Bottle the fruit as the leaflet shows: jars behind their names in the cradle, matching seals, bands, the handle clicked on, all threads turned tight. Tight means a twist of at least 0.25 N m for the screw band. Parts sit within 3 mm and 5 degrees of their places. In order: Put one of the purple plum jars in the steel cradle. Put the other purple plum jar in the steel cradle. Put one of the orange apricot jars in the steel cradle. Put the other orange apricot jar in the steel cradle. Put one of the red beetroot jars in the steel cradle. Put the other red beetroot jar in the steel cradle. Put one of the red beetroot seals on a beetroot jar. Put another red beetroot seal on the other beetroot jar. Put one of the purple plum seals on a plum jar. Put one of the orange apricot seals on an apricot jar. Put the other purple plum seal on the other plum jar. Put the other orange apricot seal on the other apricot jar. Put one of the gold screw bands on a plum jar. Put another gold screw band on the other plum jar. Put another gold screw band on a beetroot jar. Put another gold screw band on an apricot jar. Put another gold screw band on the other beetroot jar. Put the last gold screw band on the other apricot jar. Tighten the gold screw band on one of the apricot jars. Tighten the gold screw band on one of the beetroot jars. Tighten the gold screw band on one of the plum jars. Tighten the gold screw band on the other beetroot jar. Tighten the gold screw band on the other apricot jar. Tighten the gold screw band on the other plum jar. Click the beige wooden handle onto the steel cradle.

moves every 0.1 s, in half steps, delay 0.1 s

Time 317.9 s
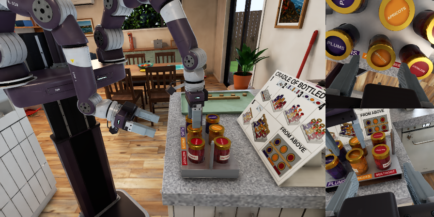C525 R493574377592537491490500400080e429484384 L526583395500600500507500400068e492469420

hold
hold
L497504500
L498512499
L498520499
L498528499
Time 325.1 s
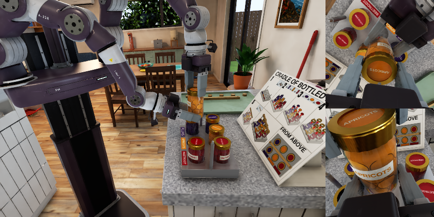C525 R530574395593537503503500400058e441493392 L526553395500600500452500588055e483451426

R496496499500498500497
R496496499500498500497 L497496498498506499500
R497498500498498499497 L496496499498524499500
L497496500500538500500
R496496502500498500497 L497496500500528500500
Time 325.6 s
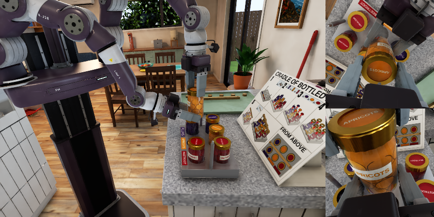C525 R531574395593537503503500400057e441493392 L527553395500600500463500593055e483451426

hold
L496496499
hold
R496498502500496500523
hold
R496498499
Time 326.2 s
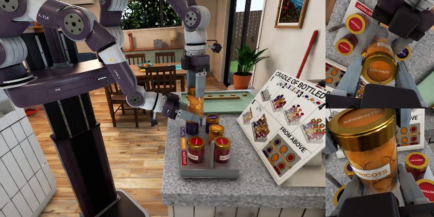C525 R530573395593537503503500400072e441493392 L527553395500600500470500595055e483451426

hold
R493498500
R473498500
R451498499 L497498500501496498500
R427496498 L494512501500478500500
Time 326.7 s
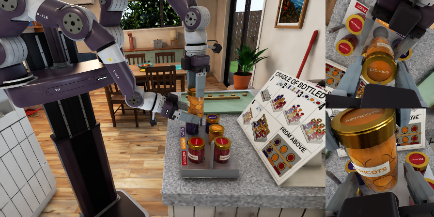C525 R528574395593538504504500400080e440492391 L527554395500600500471500596055e483451426

R406498495 L494530501499458502500
R395498497 L494552501497432500500
R394498498 L496568499498410499500
R407498498 L497576500500400500500
R430500498 L496576502500398500500
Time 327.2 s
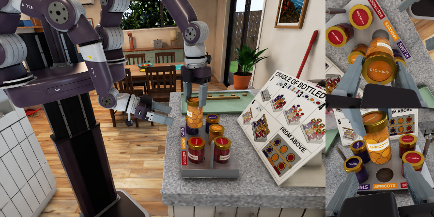C525 R504573394592538504505500400080e432485391 L526565395500600499428501569055e487458424

R461500499 L497564500498400499500
L497550500497400500500
L496536502499398502500
L497524500500400500500
R496498499 L496524499500400500500
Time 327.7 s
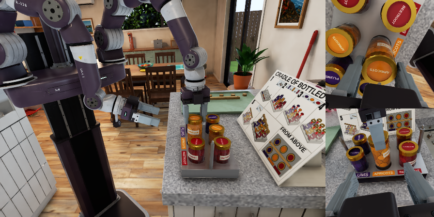C525 R495574394593538504505500400080e429484391 L527583395500600499402500479055e493469420

L496528499498402499500
L497532500498410499500
R497498500 L497530500499424502500
L497522500500452500500
L497510500500482500500
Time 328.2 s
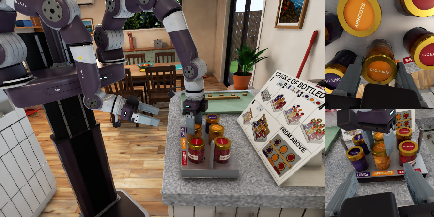C525 R494574394593538504504500400080e429484391 L526592395501600500454500411055e495476418

L494502501500496500500
hold
L494502501500500500500
hold
hold
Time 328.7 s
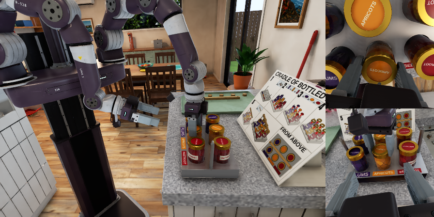C525 R494574394593538504505500400080e429484391 L527593395501600499462500408055e495477417

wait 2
L496502502500502500513
hold
L496500502500502500500
L497494500
L494484501
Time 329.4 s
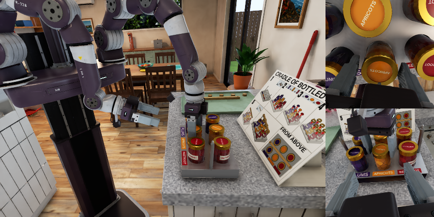C525 R494574394593538504504500400080e429484391 L526593395501600499461500408068e495477417

L495472504502496501500
L498458516502476501500
L499452534500454500500
L500464567500438500500
L500482590499430502500
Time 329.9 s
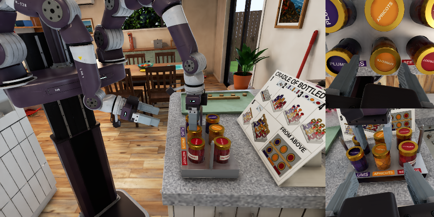C525 R494574394593538504505500400080e429484391 L526585399501600500478500402068e494470421

L501492583499440502500
L502494561502456501500
L500496530503478500500
hold
L496500499
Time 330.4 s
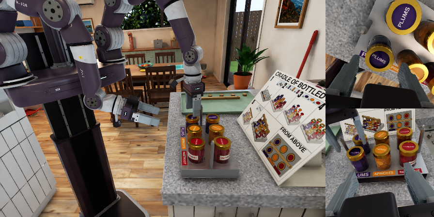C525 R494574394593538504505500400080e429484391 L527583417500600499525499403068e495465432

L496498499500500500500
hold
hold
L497506500
L497512500
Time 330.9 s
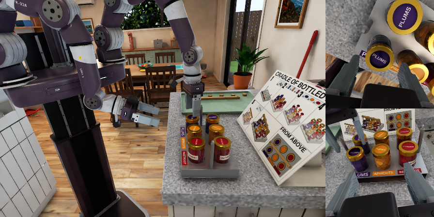C525 R494574394593538504505500400080e429484391 L527583417500600500525500403068e495465432

L498520499
L498526499
L497530500
L497526500
L497518500
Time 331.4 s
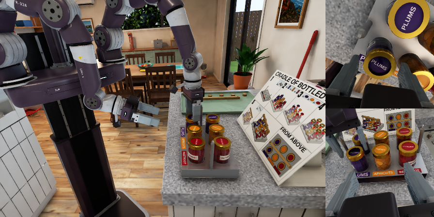C525 R494574394593538504504500400080e429484391 L527589417500600500525500403068e498470431

L496510499500500500477
L496504499
L497500500500502500500
hold
hold
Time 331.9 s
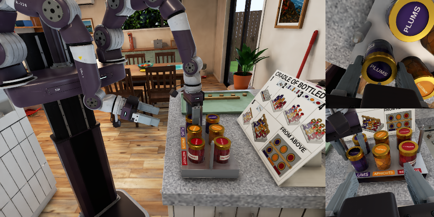C525 R494574394593538504505500400080e429484391 L527592417500600500524500403056e499473430

hold
hold
L497490500500482500500
L497480500500458500500
L496464499500434500500
L496454499500414500500
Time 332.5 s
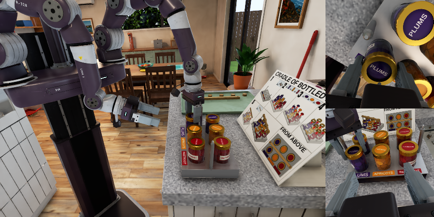C525 R495574394593538504505500400080e429484391 L527590417500600500545500410056e498471430

L496442499498404499500
R498498503 L497438500498404499500
R510498513500496500500 L497434500500404500500
R525498526500494500500 L497430500500404500500
R542500544500492500500 L498428499500404500500
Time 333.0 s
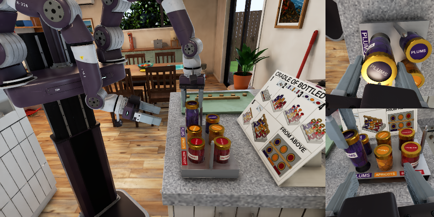C525 R496574396592538506506500400080e430484392 L527574417500600500598500480056e493460433

R556500559500488500500 L498428499500402500500
R559498564500488500500 L498428499500402500500
R558498563500488500500 L496430499498406499500
R546498549500490500500 L496442499498426499500
R529498534500492500500 L496458499500448500500
